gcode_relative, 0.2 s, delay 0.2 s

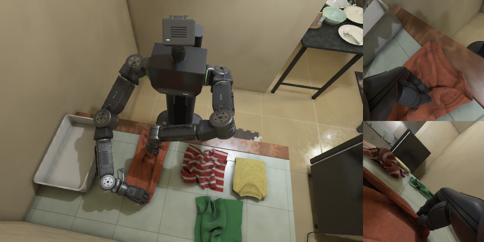R 647 -58 887, 8 49 -87, 14 86 49, 0, tips 11 32 105, 18 42 106, 2 42 107, -11 39 103, -24 40 92. L 400 -52 898, 1 44 -90, 3 90 44, 0, tips 12 -33 105, 18 -44 106, 2 -41 105, -11 -38 102, -24 -40 92. Base. Camera 750 102 1909, -46 -5 -89, -15 99 2

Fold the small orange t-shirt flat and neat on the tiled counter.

T1 G91 G1 X0.5 Y-1.2 Z-0.2 A0.3 B-0.2 C-0.3 S0.0
T2 G91 G1 X-0.1 Y-0.8 Z-0.6 A0.3 B0.0 C-0.1 S0.0
